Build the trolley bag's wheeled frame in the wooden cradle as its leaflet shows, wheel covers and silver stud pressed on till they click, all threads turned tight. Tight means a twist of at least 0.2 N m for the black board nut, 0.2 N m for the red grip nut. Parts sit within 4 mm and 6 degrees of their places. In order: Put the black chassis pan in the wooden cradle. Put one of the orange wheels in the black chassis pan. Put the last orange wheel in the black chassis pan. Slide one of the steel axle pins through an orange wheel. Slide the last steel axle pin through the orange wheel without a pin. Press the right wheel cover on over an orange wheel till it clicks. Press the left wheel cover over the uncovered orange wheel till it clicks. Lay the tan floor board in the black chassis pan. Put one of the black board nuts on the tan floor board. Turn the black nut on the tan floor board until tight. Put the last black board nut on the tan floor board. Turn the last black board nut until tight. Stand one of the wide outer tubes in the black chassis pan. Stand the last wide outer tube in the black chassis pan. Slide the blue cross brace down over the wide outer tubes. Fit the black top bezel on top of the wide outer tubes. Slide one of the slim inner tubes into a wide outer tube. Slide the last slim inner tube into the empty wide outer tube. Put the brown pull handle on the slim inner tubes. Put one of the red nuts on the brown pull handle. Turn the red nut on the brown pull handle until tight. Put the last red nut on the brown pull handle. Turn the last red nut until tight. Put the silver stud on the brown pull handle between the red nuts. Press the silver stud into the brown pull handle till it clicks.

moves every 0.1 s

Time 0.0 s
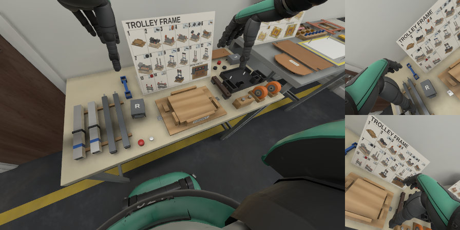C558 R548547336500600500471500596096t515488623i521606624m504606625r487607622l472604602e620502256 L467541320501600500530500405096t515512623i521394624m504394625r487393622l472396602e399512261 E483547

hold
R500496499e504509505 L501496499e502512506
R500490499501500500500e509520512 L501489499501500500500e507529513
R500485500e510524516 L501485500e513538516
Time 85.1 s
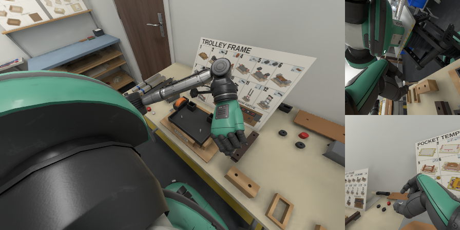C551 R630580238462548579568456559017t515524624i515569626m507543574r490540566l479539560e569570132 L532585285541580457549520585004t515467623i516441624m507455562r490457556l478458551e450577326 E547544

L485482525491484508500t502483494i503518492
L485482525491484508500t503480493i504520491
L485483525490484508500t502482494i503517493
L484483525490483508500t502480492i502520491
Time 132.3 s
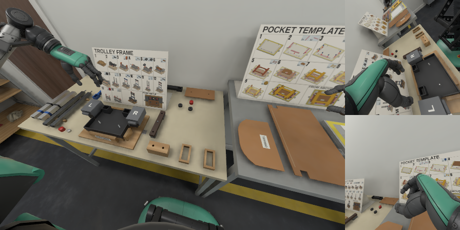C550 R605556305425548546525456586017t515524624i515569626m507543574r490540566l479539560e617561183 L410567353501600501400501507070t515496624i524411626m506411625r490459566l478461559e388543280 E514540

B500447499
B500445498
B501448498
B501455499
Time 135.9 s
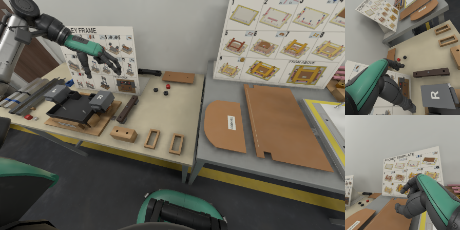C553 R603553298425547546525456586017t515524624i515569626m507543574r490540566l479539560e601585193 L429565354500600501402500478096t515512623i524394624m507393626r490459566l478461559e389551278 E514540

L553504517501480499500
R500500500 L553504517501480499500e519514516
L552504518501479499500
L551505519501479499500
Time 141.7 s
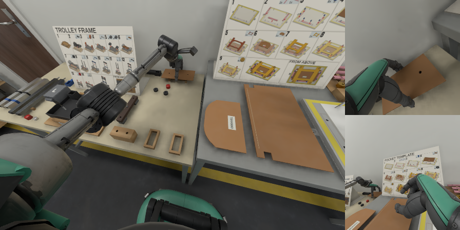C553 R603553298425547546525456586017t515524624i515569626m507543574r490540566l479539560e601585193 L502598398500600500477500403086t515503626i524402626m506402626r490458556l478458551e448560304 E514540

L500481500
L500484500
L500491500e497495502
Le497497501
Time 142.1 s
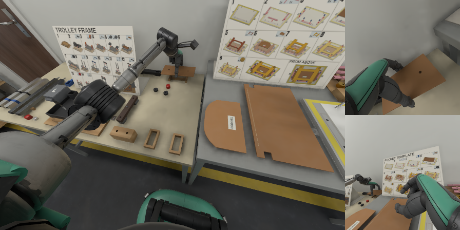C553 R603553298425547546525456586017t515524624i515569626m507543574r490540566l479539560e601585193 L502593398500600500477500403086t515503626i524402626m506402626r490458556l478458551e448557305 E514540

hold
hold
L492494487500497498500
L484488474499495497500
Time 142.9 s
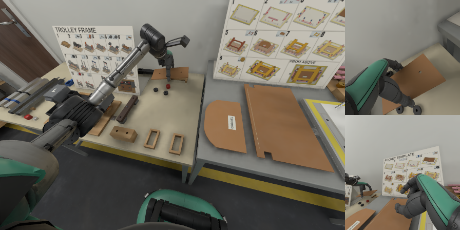C553 R603553298425547546525456586017t515524624i515569626m507543574r490540566l479539560e601585193 L489584378507600500491501400086t515502626i524402626m506402626r490458556l478458551e428565299 E514540

L470478452497491496500
L469478453497491496500
L465480455497493497500
L461483459498494498500
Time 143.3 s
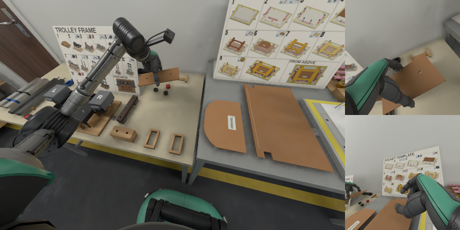C553 R603553298425547546525456586017t515524624i515569626m507543574r490540566l479539560e601585193 L477576360512599499502499400086t515502626i524402626m506402626r490458556l478458551e412567292 E514540

L454487465
L449491470
L445495477499503502500
L444499482499505503500
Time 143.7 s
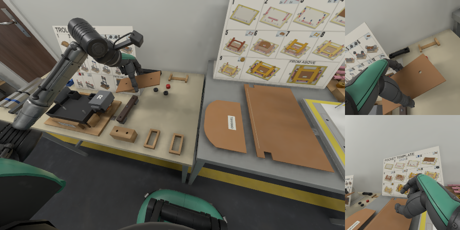C553 R603553298425547546525456586017t515524624i515569626m507543574r490540566l479539560e601585193 L457572349511599499502499400086t515502626i524402626m506402626r490458556l478458551e394563278 E514540

L449500487499505503500e456465457
L457500489500504502500e465464461
L463499491500504502500e480488468
L459500490500505502500e496523470
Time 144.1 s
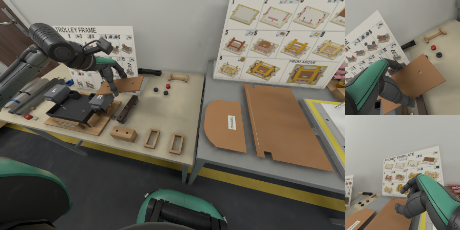C553 R603553298425547546525456586017t515524624i515569626m507543574r490540566l479539560e601585193 L440572344508600499496500400086t515502626i524402626m506402626r490458556l478458551e380552263 E514540

L449500489501505503500e505541468
L441501487501505504500
L440501486500505504500
L441501487500505504500
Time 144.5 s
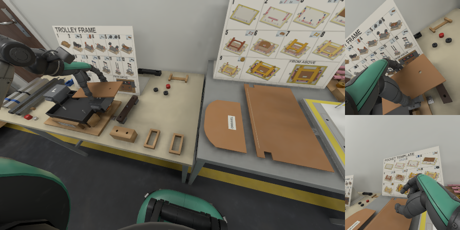C553 R603553298425547546525456586017t515524624i515569626m507543574r490540566l479539560e601585193 L417572339505600500488501401086t515502626i524402626m506402626r490458556l478458551e382567250 E514540

L442501487501506504500t500484502i500511502r500499499
L442502487501506504500
L443501487500506503500
L448503488500505503500
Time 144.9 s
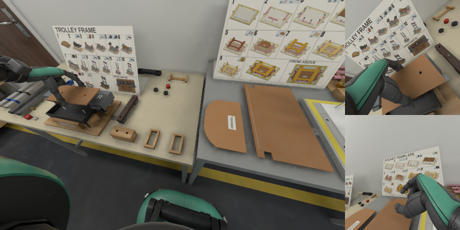C553 R603553298425547546525456586017t515524624i515569626m507543574r490540566l479539560e601585193 L394573334500600502480502402086t514503626i524402626m506402626r490457556l478458551e385573242 E514540

L456505490500504503500
L471512493500503502500
L485517497
L495514499
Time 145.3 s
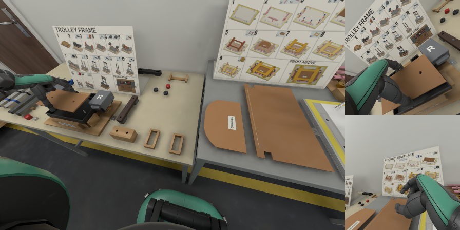C553 R603553298425547546525456586017t515524624i515569626m507543574r490540566l479539560e601585193 L383578332499600502476502403086t514503626i524402626m506402626r490457556l478458551e386575239 E514540

hold
hold
hold
L499502500500499500500
L499505500499499499500
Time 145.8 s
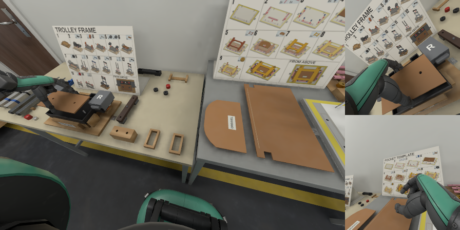C553 R603553298425547546525456586017t515524624i515569626m507543574r490540566l479539560e601585193 L383579332498600502477502403086t514503626i524402626m506402626r490457556l478458551e387576238 E514540

L499507499499499498500
L500508499
L500508500500499499500t502484502m499507501
L500508500
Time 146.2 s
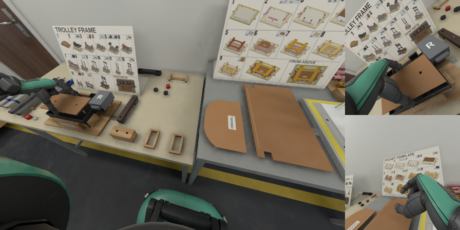C553 R603553298425547546525456586017t515524624i515569626m507543574r490540566l479539560e601585193 L383582331500600501478501402086t514503626i524402626m506402626r490457556l478458551e388577237 E514540

L500505500
hold
L500500500
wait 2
L500506500500501502500
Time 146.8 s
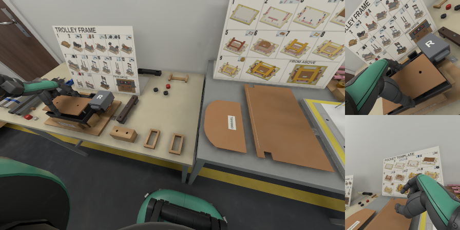C553 R603553298425547546525456586017t515524624i515569626m507543574r490540566l479539560e601585193 L383584332500600501478501402086t515503626i524402626m506402626r490457556l478458551e388578237 E514540

L500511500499502503500
L500511500495501503500
L500507501491500503500
L501505502489500503500
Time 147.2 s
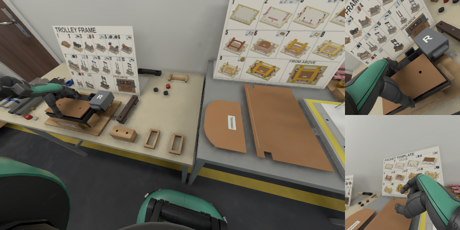C553 R603553298425547546525456586017t515524624i515569626m507543574r490540566l479539560e601585193 L383588331496600495477494403086t515503626i524402626m506402626r490457556l478458551e387576238 E514540

L501504503489500503500t500484502
L500504502492500502500
L500504501495500501500
hold
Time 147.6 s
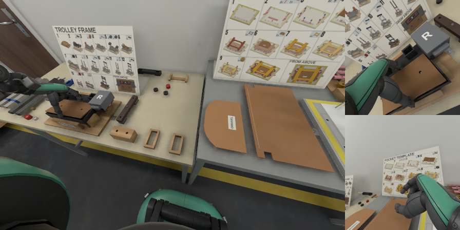C553 R603553298425547546525456586017t515524624i515569626m507543574r490540566l479539560e601585192 L383590332494598483477482404086t515503626i524402626m506402626r490457556l478458551e384572241 E514540

L500501500
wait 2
Lt500492501i500506501m500503500
Lt500499500i500499500m500500501
Lt500501500m500499500
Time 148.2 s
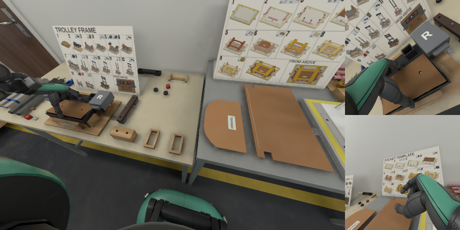C553 R603553298425547546525456586017t515524624i515569626m507543574r490540566l479539560e601585193 L383590332494598482477481404087t515504625i524402626m506401627r490457556l478458551e384571242 E514540

Lt500501500i500498500m500498500
hold
hold
L500497500
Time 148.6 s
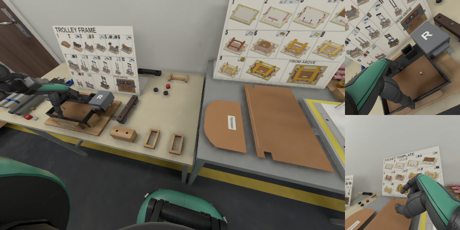C553 R603553298425547546525456586017t515524624i515569626m507543574r490540566l479539560e601585193 L383590332494598483477482404090t515505625i524400626m506400627r490457556l478458551e384572242 E514540

L500491500
L501485501t500501500i500499500r500501501l500500501
L501481502t500502499i500498499m500498499r500502504l500501504
L501478502t500503499r500501503l501503504
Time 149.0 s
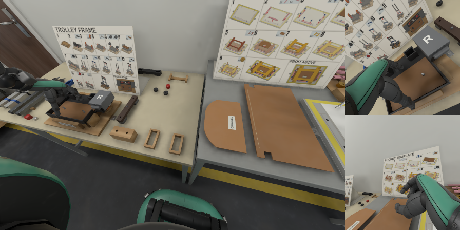C553 R603553298425547546525456586017t515524624i515569626m507543574r490540566l479539560e601585193 L383585332494598483477482404092t515506625i524399626m506399626r490458557l478459552e383570243 E514540

L501476502t500503499m500498499r500501506l500501504
L500480502i500499500l500500502
L500489501l500500502
Lr500500502l501500502
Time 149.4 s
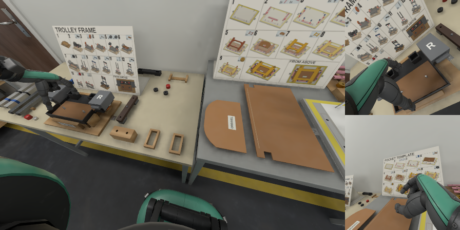C553 R603553298425547546525456586017t515524624i515569626m507543574r490540566l479539560e601585193 L383578333494598483477482404096t515509624i524397625m506397625r490459563l478460556e381566246 E514540

Li499500500r500500502
Lr500500502l501500502
L502499500500501500500t500495501i500504501m500502500r500501502l500501502
L514495503500505500500t500489501i500509501m500508500
L529490507501510499500t500487500i500512500m500512500e496489507
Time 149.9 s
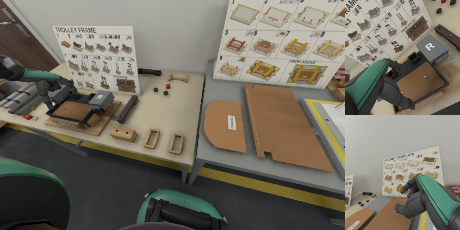C553 R603553298425547546525456586017t515524624i515569626m507543574r490540566l479539560e601585193 L385577333493598483475482405087t515504625i524402626m506400625r490460566l478461559e381566247 E514540

L543486511502514498500t500490500i500509500m500512500
L551485513502517498500t500490500i500509500m500512500
L555488515502517497500t500488500i500510500m500512500l501500500
L557493517502516497500t500488500i500509500m500512500
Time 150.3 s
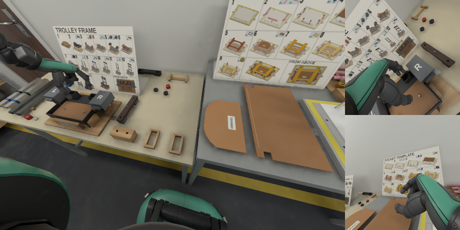C553 R603553298425547546525456586017t515524624i515569626m507543574r490540566l479539560e601585193 L404572339492599486455484412058t515489625i523416626m506417626r490460566l478461559e379559253 E514540

L557499517503515497500t500490500i500509500m500507500
L555504516503513497500t500498500i500505500m500505500e495463517
L543507513502509497500t500498500i500506500m500504500
L531507510502506497500t500498499i500503499m500503499e496455508
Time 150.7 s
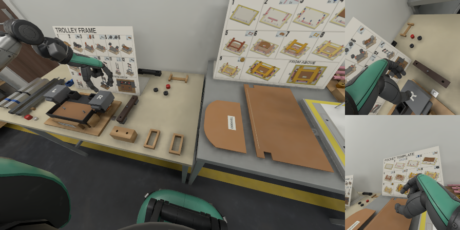C553 R603553298425547546525456586017t515524624i515569626m507543574r490540566l479539560e601585193 L425573345492599490439487422041t515482625i523425626m506425626r490460566l479461559e377544260 E514540

L522506508502504497500t501490499i500506499m500505499r500499498l500499498e498435504
L520506508502503498500t500499500i500501500m501500500r500499500l500500501e505423505
L523507510501503498500i500499500l500500501e514436514
L535510514502506497500r500500501e520459525
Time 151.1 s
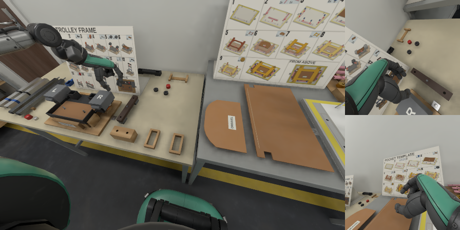C553 R603553298425547546525456586017t515524624i515569626m507543574r490540566l479539560e601585193 L434575349493599492435490425035t515478624i523428625m507427625r490459566l479461560e379517263 E514540

L545513517502508497500m500499500e525471533
L551515519503509497500e530479539
L554516520503509497500
L554515520503509497500
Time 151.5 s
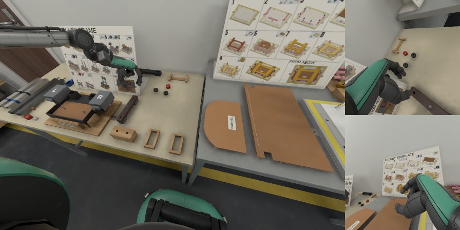C553 R603553298425548546525456586017t515524624i515569626m507543574r490540566l479539560e601585193 L454581356495600495426493433038t515479624i523427625m507426625r490459566l479461560e391507278 E514540

L554516519503509497500
L553515519504509497500
L550515518503508497500
L541512515503507497500
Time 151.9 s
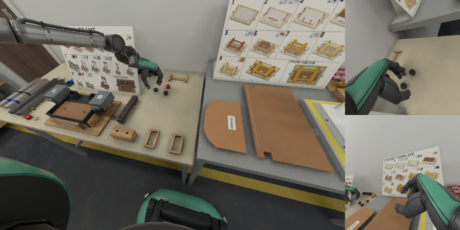C553 R603553298425548546525456586017t515524624i515569626m507543574r490540566l479539560e601585193 L475588363498600498418497443038t515479624i523427625m507426625r490459566l479461560e405508292 E514540

L530509511502505497500
L516504506502503498500
hold
L501499500
